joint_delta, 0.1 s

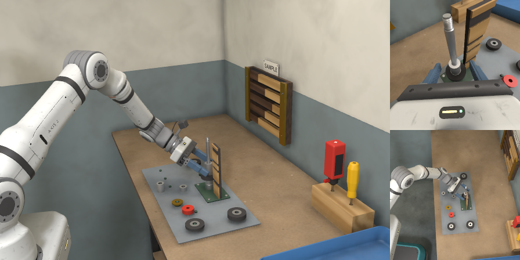R joints -55 54 86 -76 58 -48, 584 427 909, 77 -32 -55, -39 -92 0, 70. Torso joints 519. Base. Camera 424 -828 1520, 9 93 -35, 99 -12 -5

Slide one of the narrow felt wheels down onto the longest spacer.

R498498502501501501500 B500500500
